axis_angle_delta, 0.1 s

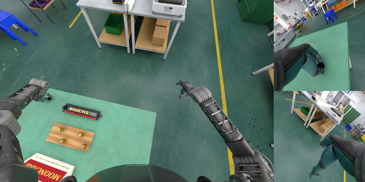R 479 -330 900, 0 0 -100, 100 0 0, 96, tips 15 -12 123, 21 106 124, 4 106 125, -13 107 122. L 439 750 821, 0 0 -100, 45 -90 0, 20, tips 14 -27 124, 24 -61 125, 7 -63 125, -10 -41 62. Camera 216 0 1564, 36 0 -93, 0 -100 0

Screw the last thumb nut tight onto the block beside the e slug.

right position: 0.0 0.1 0.0; rotation: 0.25 -0.17 -0.95 0.1
left position: -0.1 -0.1 3.4; rotation: 0.03 0.00 1.00 1.0; gripper: 0.6; thumb: 0.2 -1.4 -0.3; index: -0.1 0.8 -0.2; middle: -0.1 0.5 -0.2; ring: 0.0 0.0 -0.3
